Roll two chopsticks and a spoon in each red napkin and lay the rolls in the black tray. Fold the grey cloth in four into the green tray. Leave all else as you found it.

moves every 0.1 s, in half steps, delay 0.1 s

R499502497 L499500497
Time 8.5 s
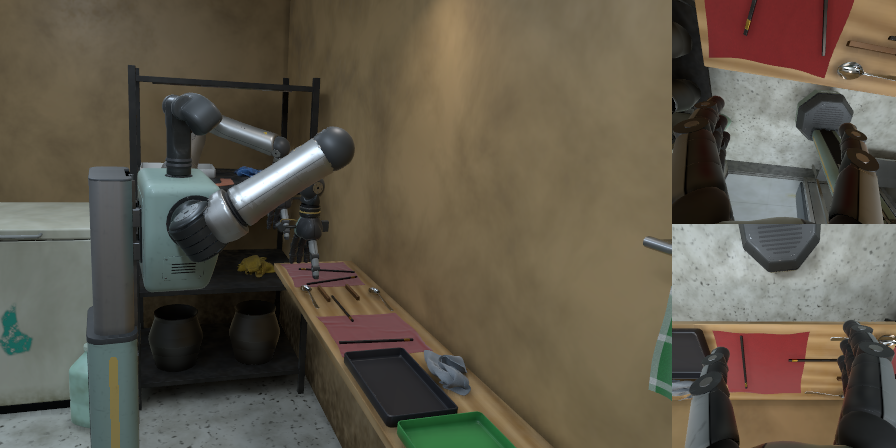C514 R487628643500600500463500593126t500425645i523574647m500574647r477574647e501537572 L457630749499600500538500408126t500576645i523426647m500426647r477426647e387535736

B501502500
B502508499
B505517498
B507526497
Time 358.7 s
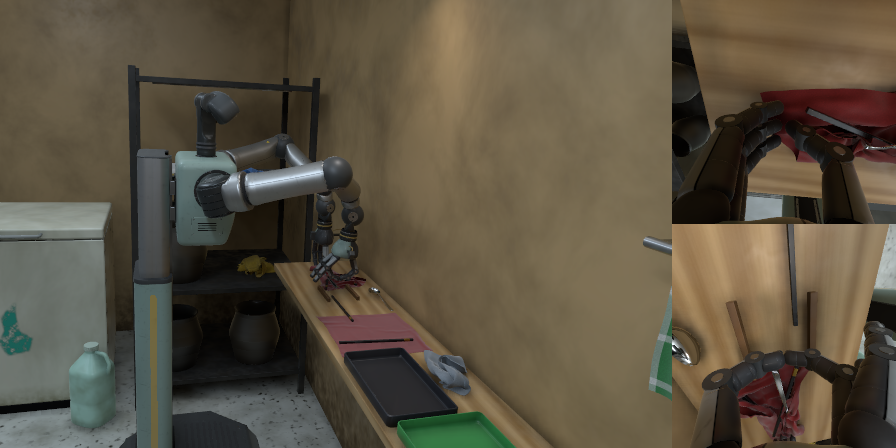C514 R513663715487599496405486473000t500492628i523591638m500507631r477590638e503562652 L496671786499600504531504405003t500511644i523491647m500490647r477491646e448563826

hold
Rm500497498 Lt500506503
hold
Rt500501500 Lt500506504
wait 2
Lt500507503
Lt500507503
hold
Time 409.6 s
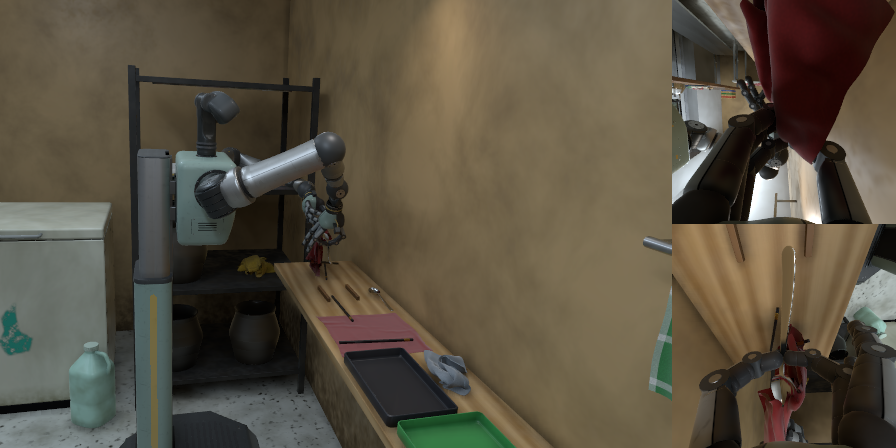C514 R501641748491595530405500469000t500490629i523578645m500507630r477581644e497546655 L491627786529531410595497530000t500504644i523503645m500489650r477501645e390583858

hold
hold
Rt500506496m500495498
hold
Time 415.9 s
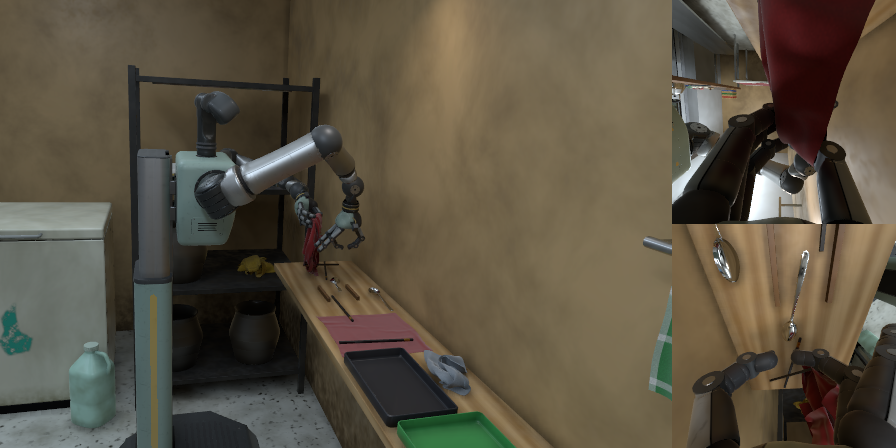C514 R517641739496599512405500469015t500483629i523602630m500516631r477601630e495541662 L485626772529531410595497530000t500504644i523503645m500489650r477501645e387584858

R506502501496500498500 L487486472
R506502501496500498500 L487482472
R506500501 L488482474
R504500500498500499500 L490484480
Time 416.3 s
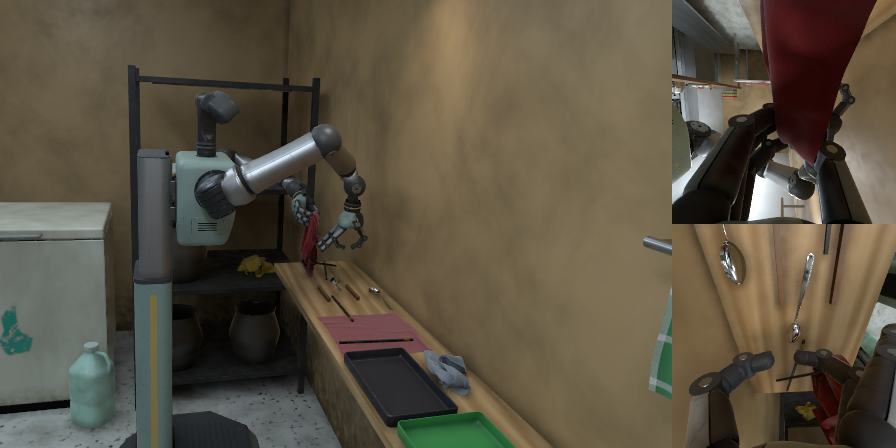C514 R519641739497599510405500469019t500481629i523602630m500518630r477601631e494541666 L482622766529531410595497530000t500504644i523503645m500489650r477501645e387583858

R503502499 L492488483
R501502498498500499500 L494494488
hold
hold
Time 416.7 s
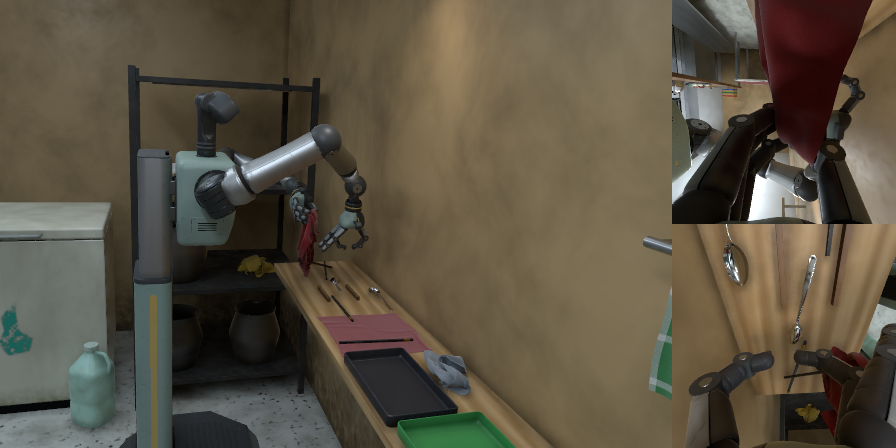C514 R520641739497600508405500469020t500480629i523602630m500518630r477601631e494541667 L481620764529531410595497530000t500504644i523503645m500489650r477501645e386583858

R498500499
hold
hold
hold
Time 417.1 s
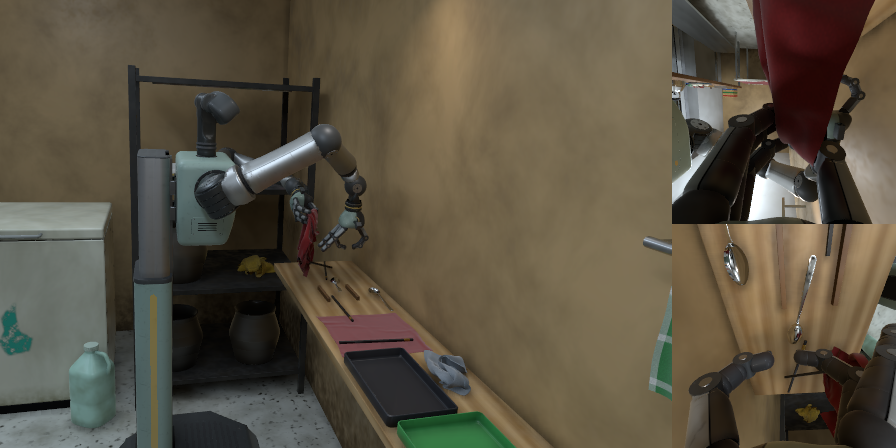C514 R520641740497600508405500469020t500480629i523602630m500518630r477601631e494541667 L481620764529531410595497530000t500504644i523503645m500489650r477501645e386583858

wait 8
R497502501500494500500
R496504503500486500500
R494504504500482500500
R493504506499480497500
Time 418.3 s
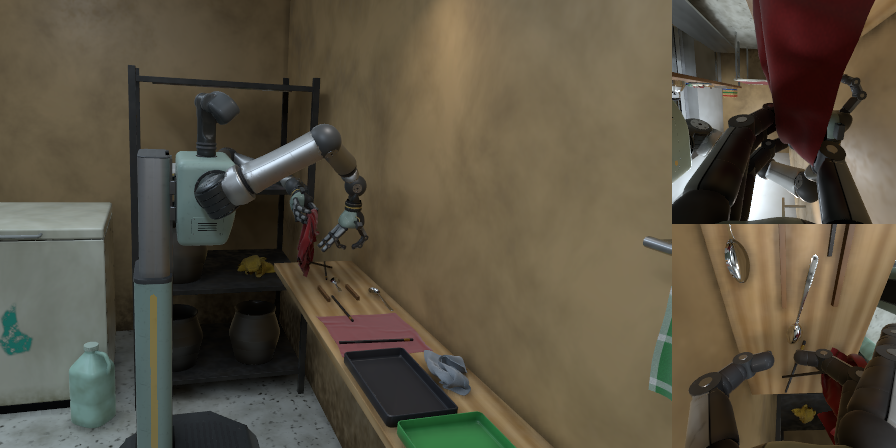C514 R520641740497600508407500464020t500480629i523602630m500518630r477601631e494541668 L481620764529531410595497530000t500504644i523503645m500489650r477501645e386583858

R493504506499478497500
R493504506500476500500t500499500m500501500e492490516
R492504507500474500500
R492504507498474499500
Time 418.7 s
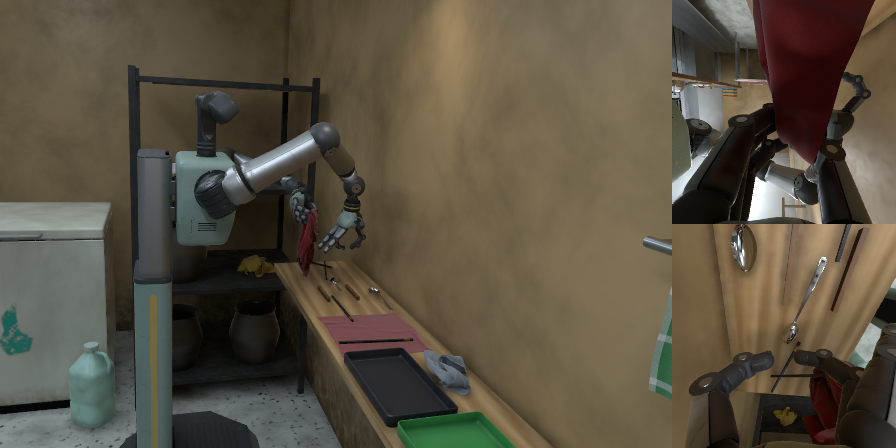C514 R519642742496600507414500449020t500480629i523602630m500518630r477601631e493540671 L481620764529531410595497530000t500504644i523503645m500489650r477501645e386583858

R492506507498474499500
R492504507501472498500t500499500m500501500
R492504507501470498500
R491504509500468500500
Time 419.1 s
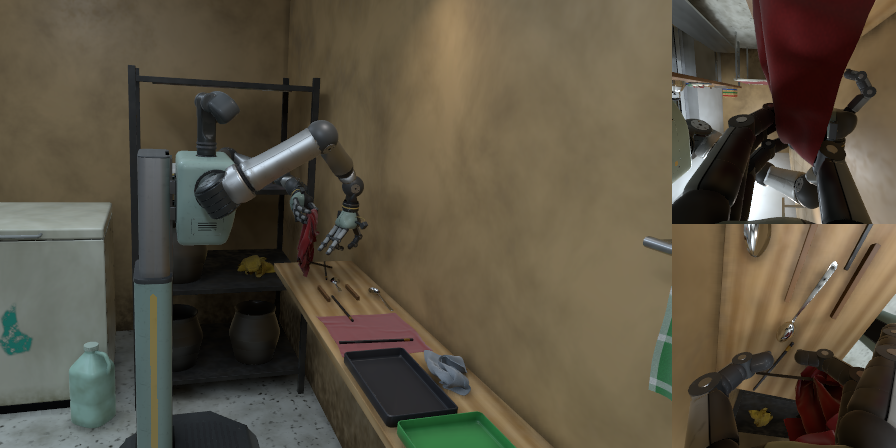C514 R517643744496600505429500430022t500480629i523602630m500519631r477601631e491538676 L481620764529531410595497530000t500504644i523503645m500489650r477501645e386583858

R490506511500468500500e496504518
R490506511500468500500t500499500e502510514
R490508511500466500500e500508518
R490506511500468500500
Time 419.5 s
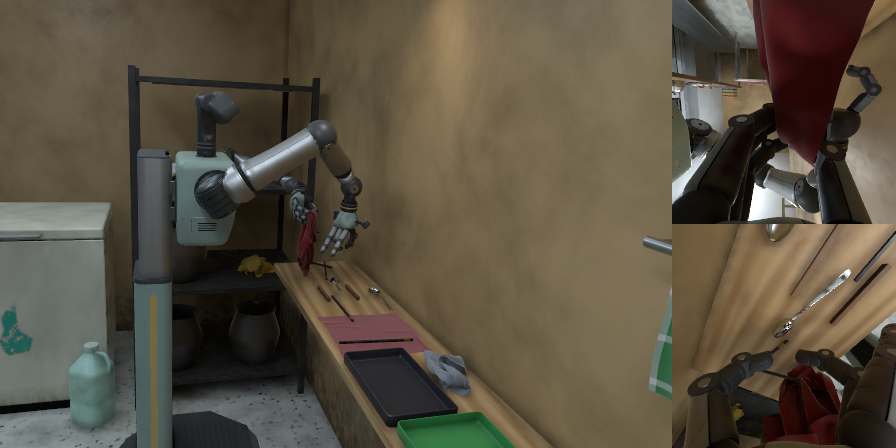C514 R515644747494600503448500414023t500479628i523602630m500520631r477601631e490540680 L481620764529531410595497530000t500504644i523503645m500489650r477501645e386583858

R489506510500468500500
R489506510499468502500m500501500
R490506511499468502500
R491508514500468500500e493504523
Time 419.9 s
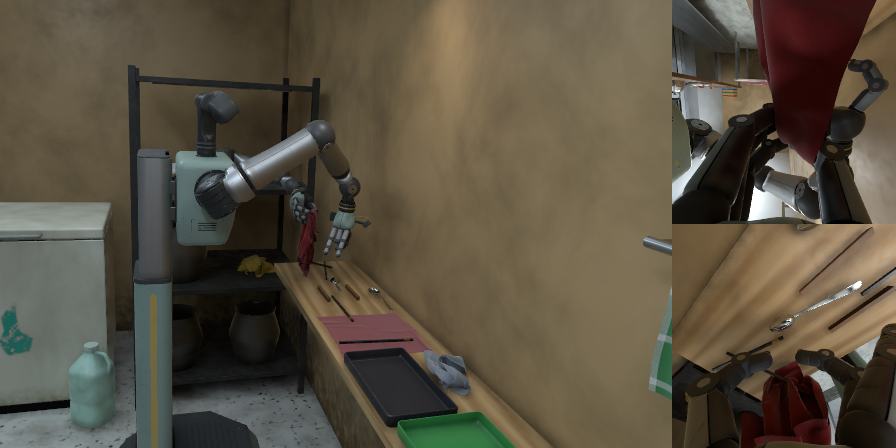C514 R513645750493600501471499404024t500479628i523602630m500520631r477601631e489539685 L481620764529531410595497530000t500504644i523503645m500489650r477501645e386583858

R490506513500468500500e500512520
R488508512499470502500t500499501
R490508513499472502500
R491508514499472502500t500499500
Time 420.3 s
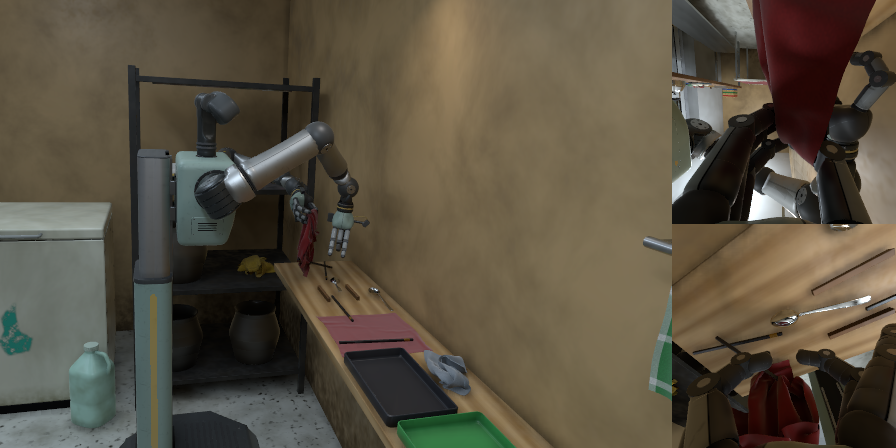C514 R511646753492600499492498400024t500478629i523602630m500520631r477601631e488541688 L481620764529531410595497530000t500504644i523503645m500489650r477501645e386583858

R488508516498470504500
R487510518498470504500e491512533
R486514520497470505500e494520535
R486514524497470505500e495526539
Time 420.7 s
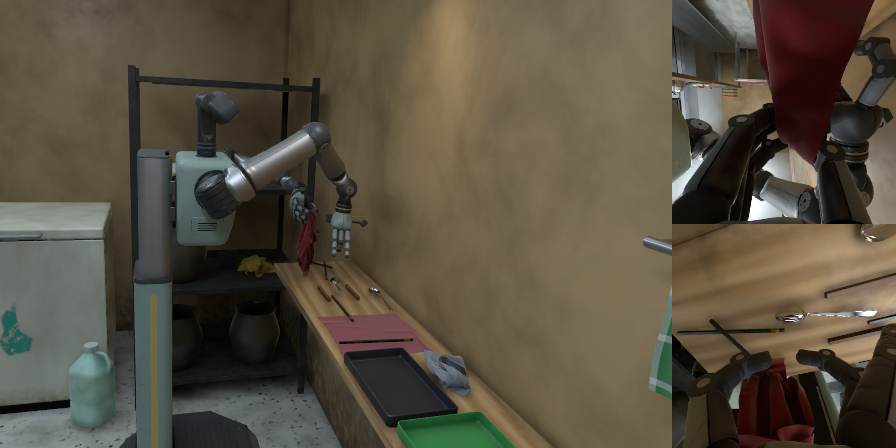C514 R509648757490599495518497402025t500478629i523602630m500520631r477601631e486543696 L481620764529531410595497530000t500504644i523503645m500489650r477501645e386583858

R485516526496468505500e489530546
R485516528495468506500e486532549
R482518529496468509500e481534553
R484518530496470509500e477536553
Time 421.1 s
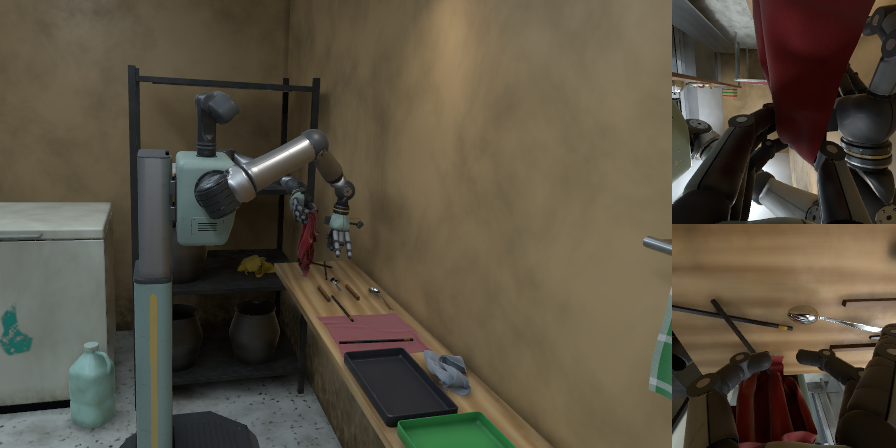C514 R505651764487599489541495409025t500478629i523602630m500520631r477601631e483550707 L481620764529531410595497530000t500504644i523503645m500489650r477501645e386583858

R485518528496472509500e473536553
R488512521497480505500e478524536
hold
hold
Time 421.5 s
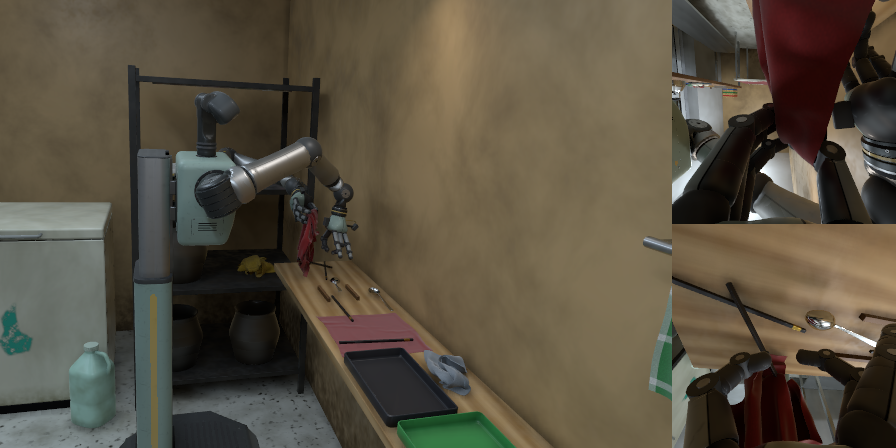C514 R502654770484597484557495418025t500478629i523602630m500520631r477601631e479556715 L481620764529531410595497530000t500504644i523503645m500489650r477501645e386583858

hold
hold
hold
hold
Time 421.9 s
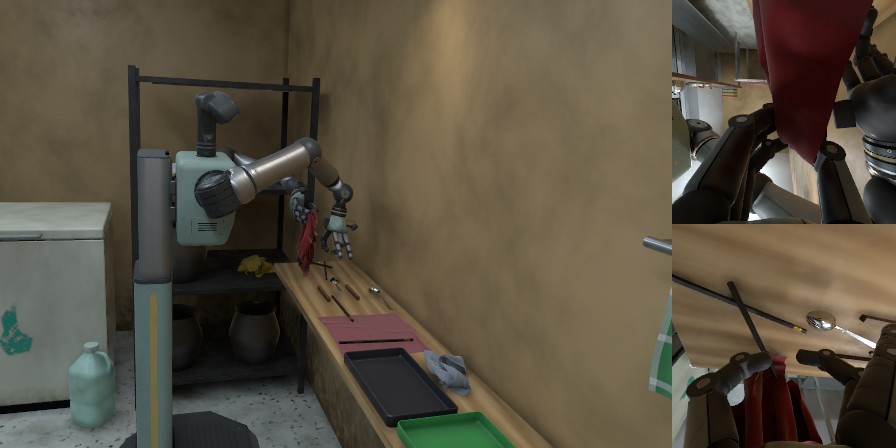C514 R502654769484597484557496418025t500478629i523602630m500520631r477601631e479556715 L481620764529531410595497530000t500504644i523503645m500489650r477501645e386583858

hold
hold
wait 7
R498502499500498500500
R497502501502496501500 L497500496507496499500
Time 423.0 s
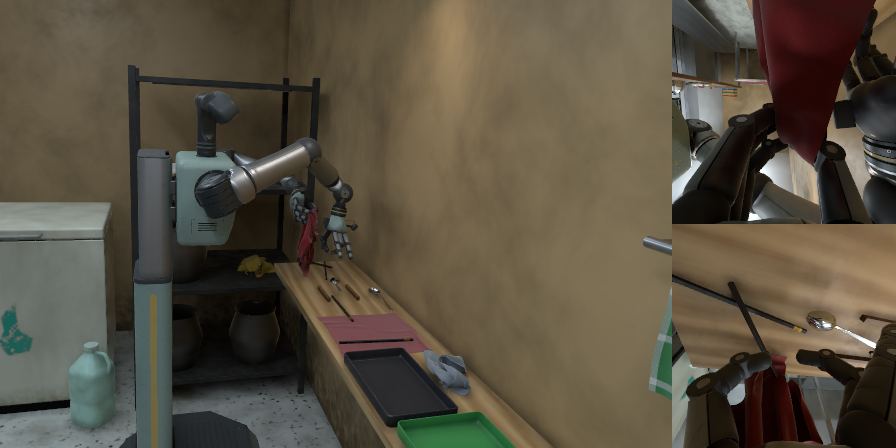C514 R502654769484597484557496418025t500478629i523602630m500520631r477601631e479556715 L481620764529531410595497530000t500504644i523503645m500489650r477501645e386583858

R495504502504496502500 L497500496512492497500
R495504502504494502500 L495500496516490494500
R494504504504492500500 L495500496519486493500
R493504506504490500500e504508502 L496498494519482493500
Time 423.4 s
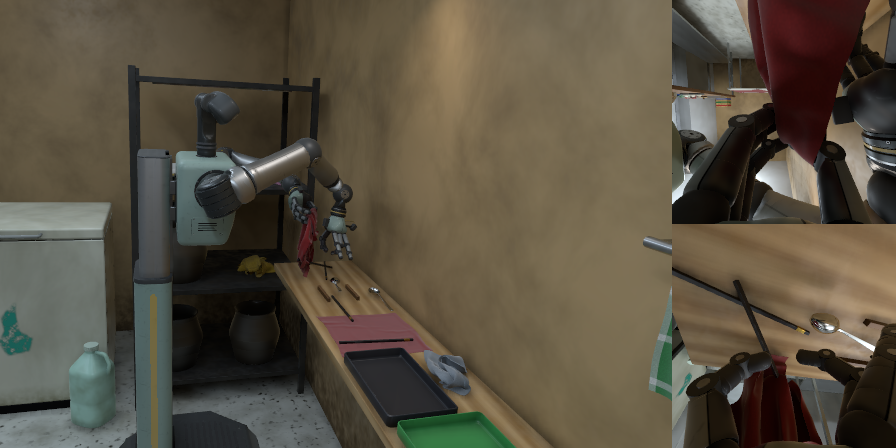C514 R502655771484598485561498421025t500478629i523602630m500520631r477601631e479556715 L481620764538540416592490537000t500504644i523503645m500489650r477501645e383582858

R494504508504490500500e504512502 L496498494517480492500t500491496
R494506508504490500500 L497500496513478491500
R492508507504490500500 L497500496511480492500
R490508506504492500500 L497500496508484493500
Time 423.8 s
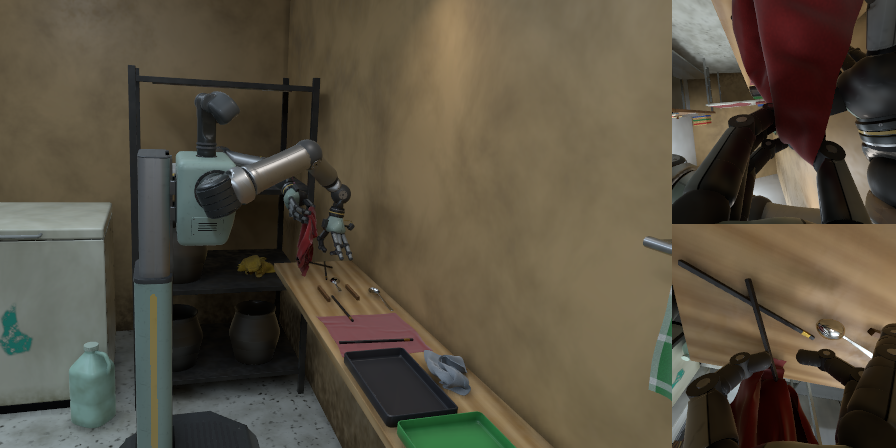C514 R501656773485598487567500425025t500478629i523602630m500520631r477601631e479557715 L481620764551545427586481548000t500504644i523503645m500489650r477501645e380582858

R492508507503492499500 L497502496505490494500
R491512509503492499500
R488516512504490497500 L497502496500498500500
R486522511504490497500e503522508 L499500497
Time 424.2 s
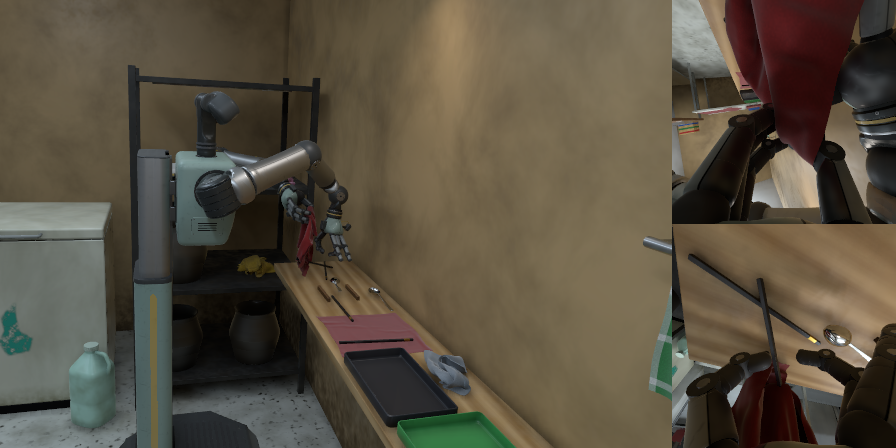C514 R499658775486598488571502430025t500478629i523602630m500520631r477601631e479558716 L481620764557545431582477552000t500504644i523503645m500489650r477501645e378582858

R484524510502492496500e506530505
R485522508503494495500
R488520507502494496500
R492512503
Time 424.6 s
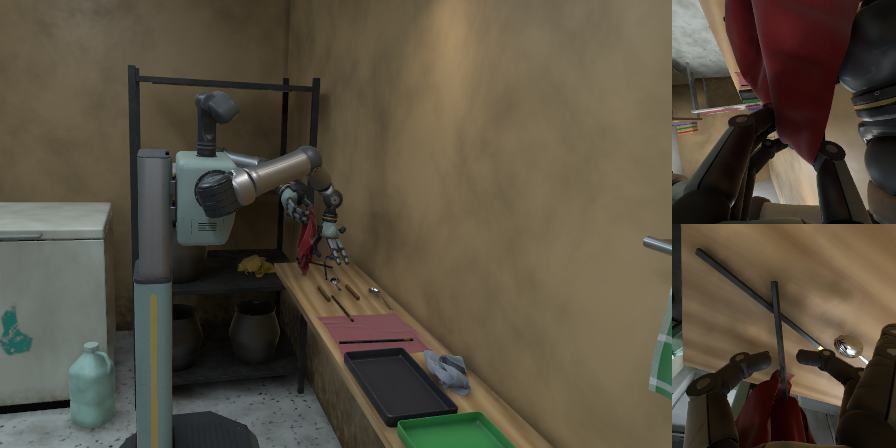C514 R496663778490599489575501434025t500478629i523602630m500520631r477601631e479562717 L481620764557545431582477553000t500504644i523503645m500489650r477501645e378582858

hold
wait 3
L499502497
hold
hold
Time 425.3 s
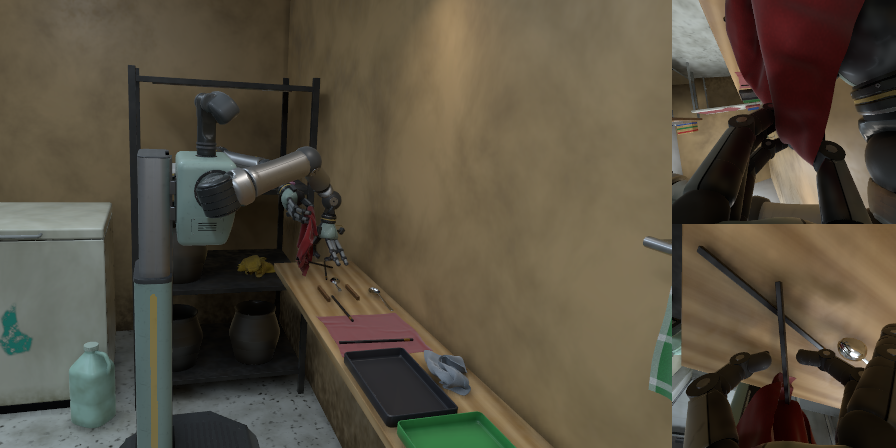C514 R495664778490599489576501435025t500478629i523602630m500520631r477601631e479563718 L481620764557545431582477553000t500504644i523503645m500489650r477501645e378582858

L497502496
hold
hold
hold
hold
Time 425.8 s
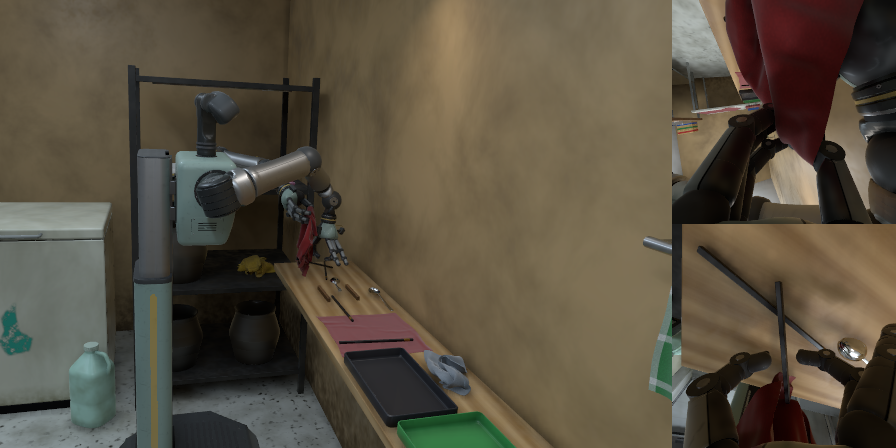C514 R495664778490599489576501435025t500478629i523602630m500520631r477601631e479563718 L481620763557545431582477553000t500504644i523503645m500489650r477501645e378582858

hold
hold
R497514496t500501500e508518497
R495526496t500502500m500498500r500502498e512530497
R497528496i500499500m500497499r500501499e510528498
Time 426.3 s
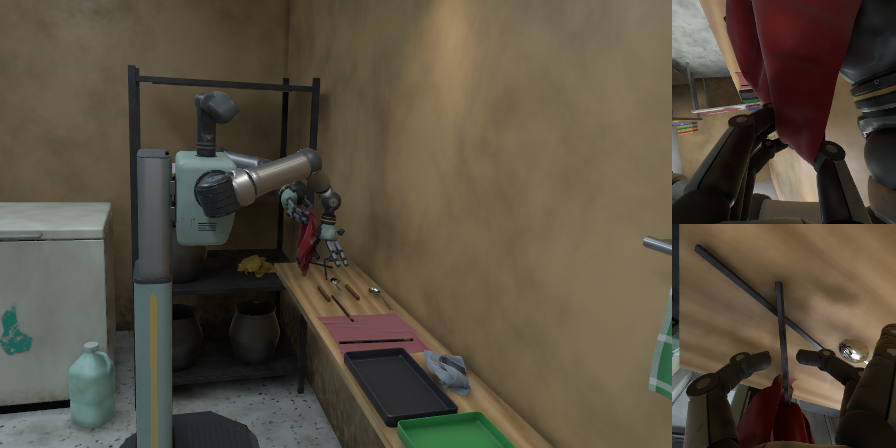C514 R495667778490599489576501435024t500478629i523602630m500520631r477601631e481567717 L481620763557545431582477553000t500504644i523503645m500489650r477501645e378582858

R497520496501500498500i500500499m500499500r500502498e504514500
R495512496i500501500m500498499r500502498
Rm500500501r500503497
R499502497
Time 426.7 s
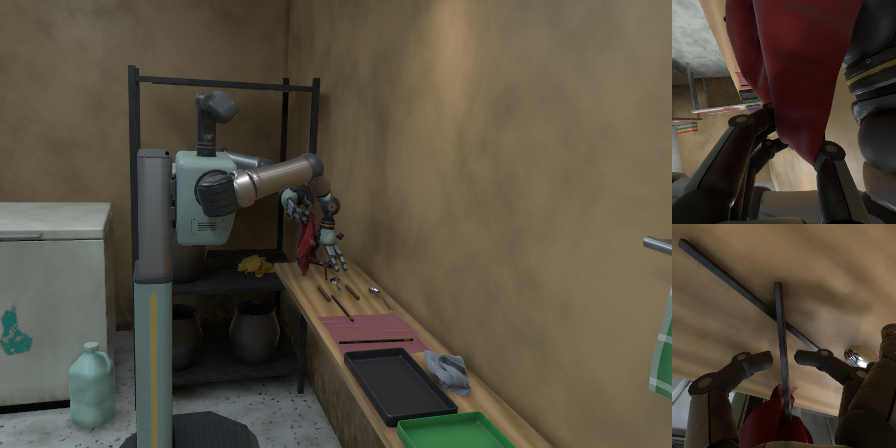C514 R495669778491599490576500435021t500479629i523602629m500518630r477600631e481569717 L481620763557545431582477553000t500504644i523503645m500489650r477501645e378582858

Rt500501500m500499500r500502498
Rt500505500m500495500
hold
Rm500495500
Rt500504500m500495500r500503497
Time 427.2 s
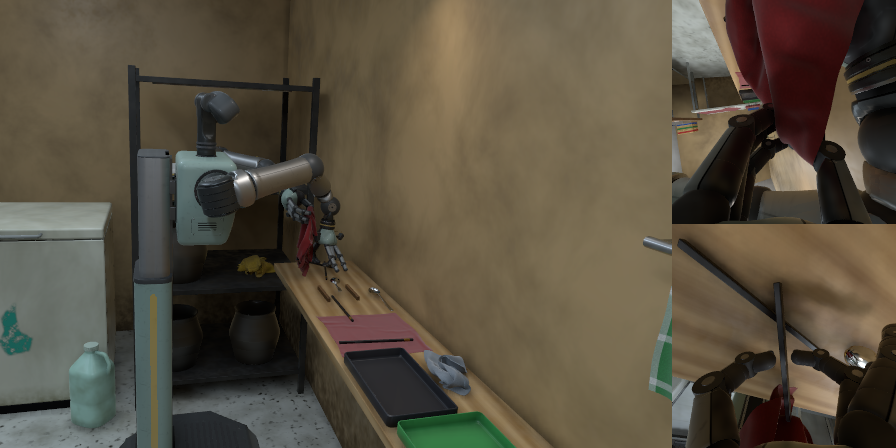C514 R495670778491599490576500435013t500483629i523602629m500514631r477599632e481569717 L481620763557545431582477553000t500504644i523503645m500489650r477501645e378582858

Rm500495500
Rt500504500m500495500
Rt500504500m500495500
Rt500504500m500495500
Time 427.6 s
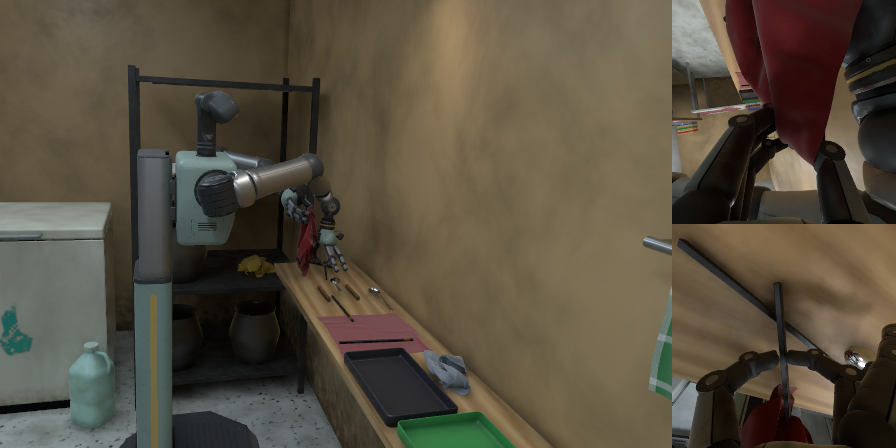C514 R495670778491599490576500435005t500486629i523602629m500509631r477599632e481569717 L481620763557545431582477553000t500504644i523503645m500489650r477501645e378582858

Rt500500499m500499499
Rt500501498i500498502m500496496r500502498
Rt500502497i500495505m500494495r500499501
Rt500502498i500494505m500495497r500498502
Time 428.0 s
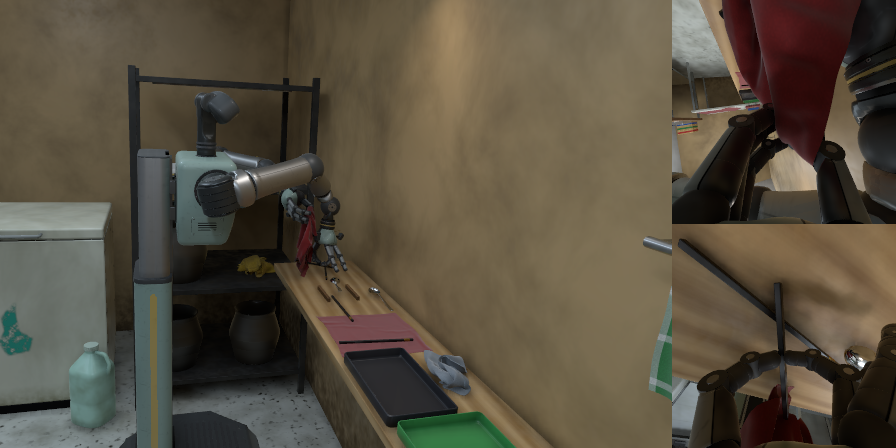C514 R495669778491599490576500435002t500487629i523602630m500507630r477598633e481569717 L481620763557545431582477553000t500504644i523503645m500489650r477501645e378582858

Rt500504498i500494505m500495498r500497503
Ri500494505m500494498r500495503
Ri500493505r500495504
Rt500505498i500493505m500494497r500496503
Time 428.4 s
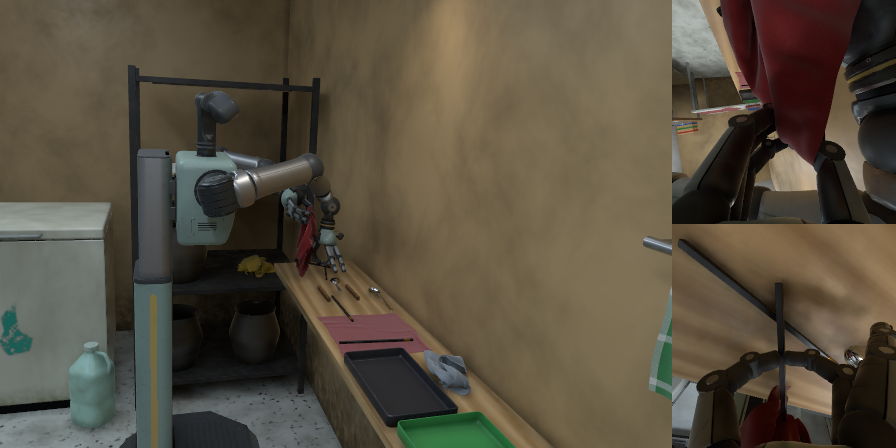C514 R495669778491599490576500435001t500487629i523593637m500506630r477591639e481569717 L481620763557545431582477553000t500504644i523503645m500489650r477501645e378582858

hold
Rt500505497i500495503
hold
hold
Ri500497502r500499501
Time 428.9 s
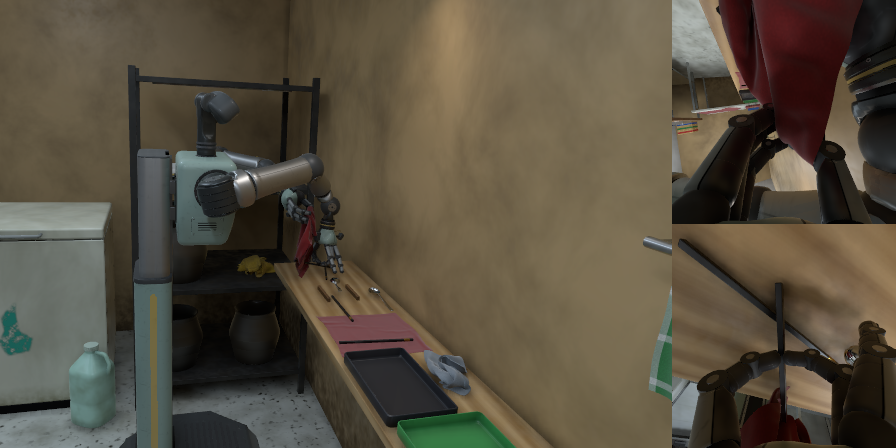C514 R495669778491599490576500435001t500487629i523586641m500506630r477590639e481569717 L481620763557545431582477553000t500504644i523503645m500489650r477501645e378582858

hold
hold
R502494496i500500499 L499498497
R503488495503500499500
R503484493504500497500i500499500 L499496497
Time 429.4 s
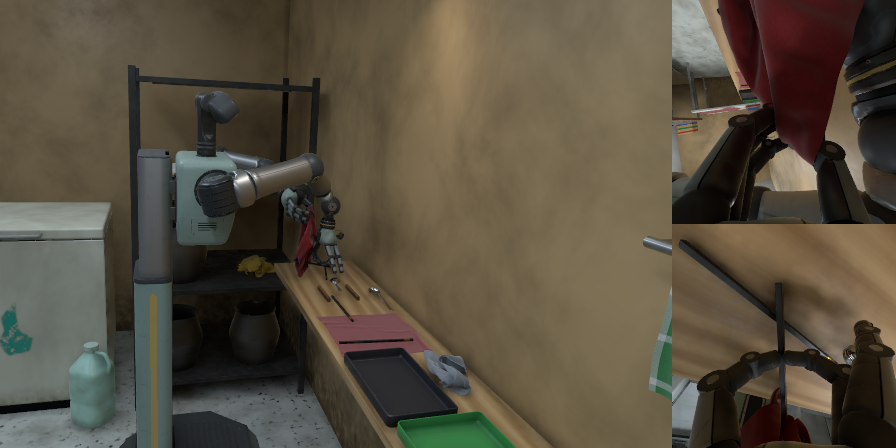C514 R495669777491599490576500435001t500487629i523583643m500506630r477589640e481568717 L481620763557545431582477553000t500504644i523503645m500489650r477501645e378582858

R504482491504500495500i500496502 L498496495
R505482489i500494503 L497498496
R506482487503504499500
R511484485502510496500 L498500499500502500500
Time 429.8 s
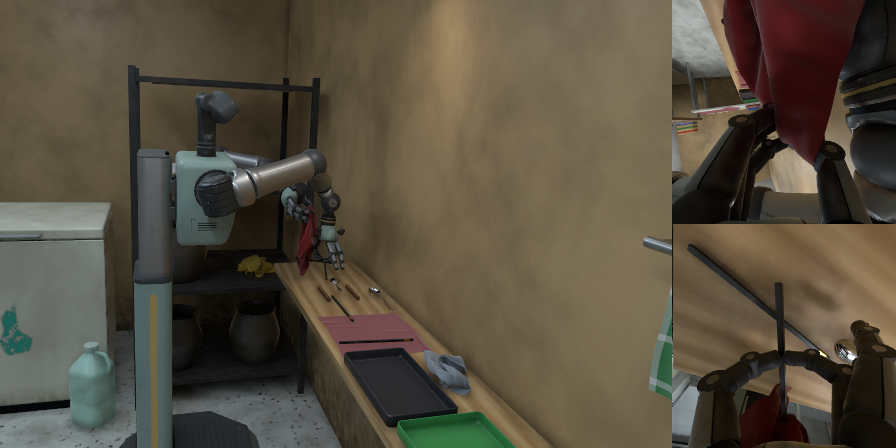C514 R497664776493599493575500434001t500487629i523579645m500506630r477589640e484564712 L481619763557545431582477553000t500504644i523503645m500489650r477501645e378582858

R514486480502514496500 L497500501499504502500
R516488476501520498500 L496500503498504504500
R519486474502528496500 L496500503498504504500
R518486471502532496500 L495502502498506504500
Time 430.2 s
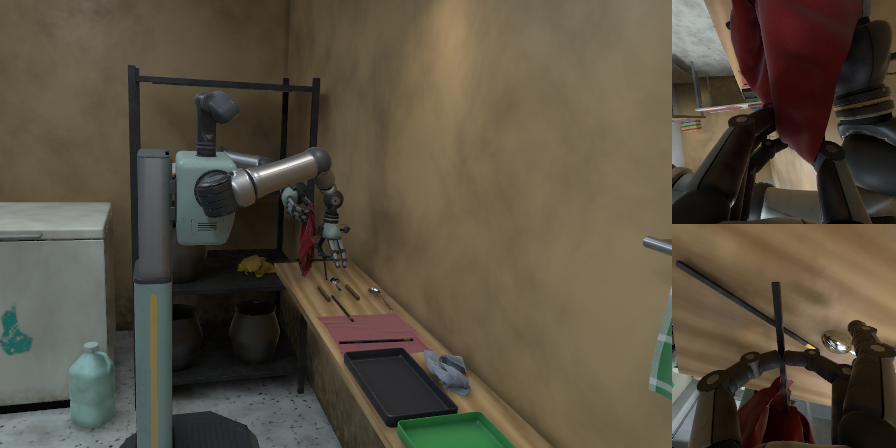C514 R501661771495600495564499423001t500488629i523578645m500506630r477589640e488562706 L480619764554546429584479551000t500504644i523503645m500489650r477501645e377582857

R519488469503534499500 L494502504498508504500
R517488468503536499500 L493502506498508504500
R518490467501536498500 L493500506496506503500
R513490468500532500500 L495500506496506503500
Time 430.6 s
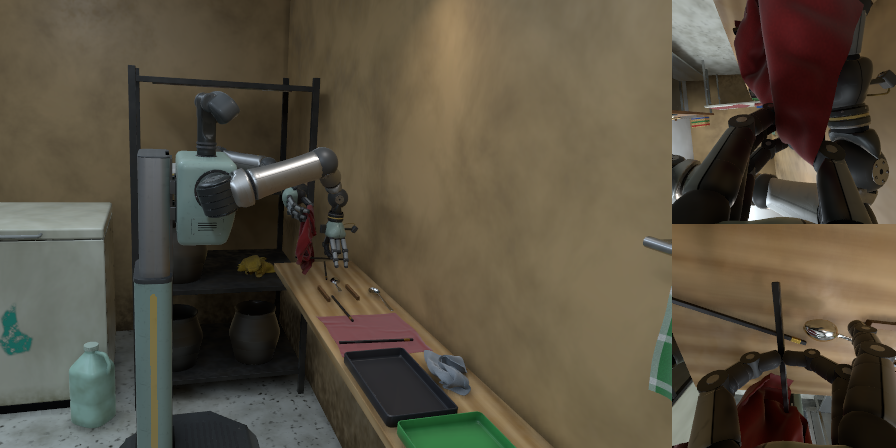C514 R505658766495600497544500410001t500488629i523578645m500506630r477589640e492561699 L479619766549546426587482547000t500504644i523503645m500489650r477501645e377582857

R510492469500530500500 L495502506498506504500
R508492469500528500500 L492504507498506504500
R509492467502528501500 L491506509496506503500
R506492468502528501500 L490508511496506503500
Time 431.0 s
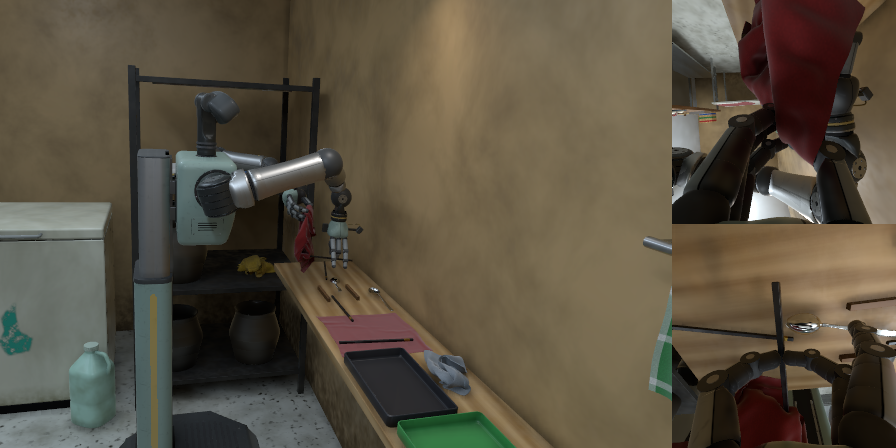C514 R507656759495600499522500403001t500488629i523578645m500506630r477589640e496561691 L478619768545545423589485543000t500504644i523503645m500489650r477501645e376583857

R506494468502528501500 L490508511496506503500
R507494466502528501500e509490462 L490510515496506503500
R505494467499528502500e504484469 L489512515496506503500
R504494469499528502500e505488467 L489512515496506503500
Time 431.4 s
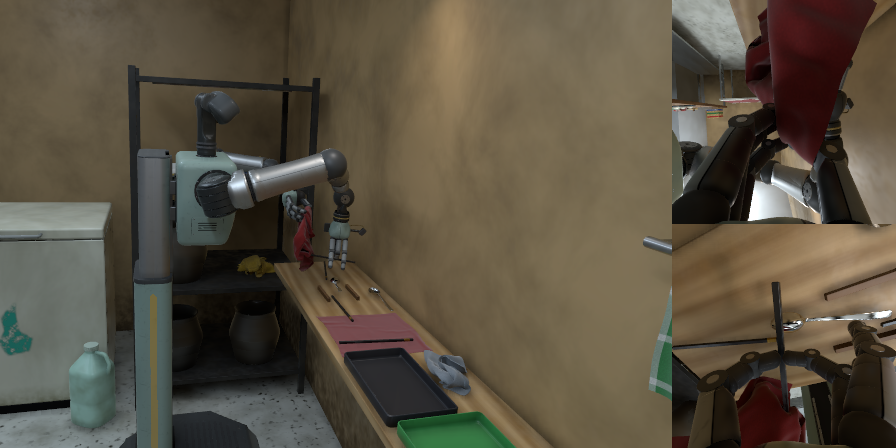C514 R509655752494600502500502400001t500488629i523578645m500506630r477589640e499560682 L476621771540543420591488540000t500504644i523503645m500489650r477501645e374584857

R505496467502528501500 L489512515
R506496468502528501500 L489514515498504504500
R504498469499528502500 L490512513
R501498470499528502500 L489512515500502504500
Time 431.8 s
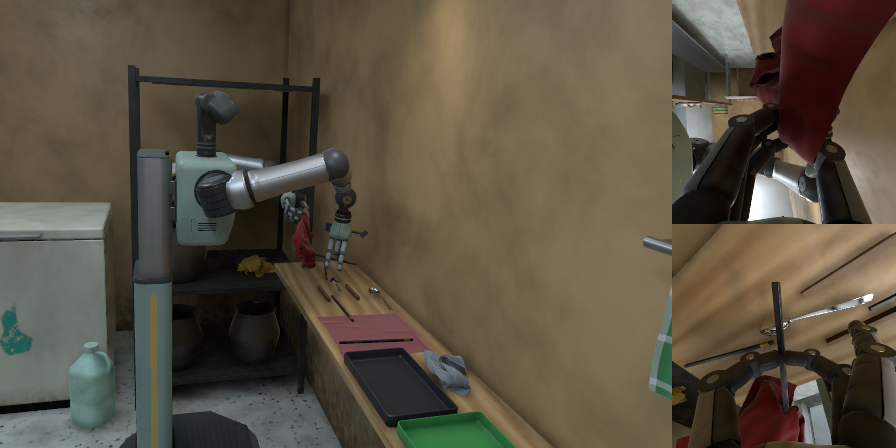C514 R511653746494600503479502402001t500488629i523578645m500506630r477589640e501559674 L473624775537543417593492537000t500504644i523503645m500489650r477501645e371585857

R499498469501530503500 L487512514500502504500
R496498467501532503500 L487512514500502504500
R494498466498532504500e501492465 L487514514500502504500
R491498467498532504500e497482470 L486514516498502504500
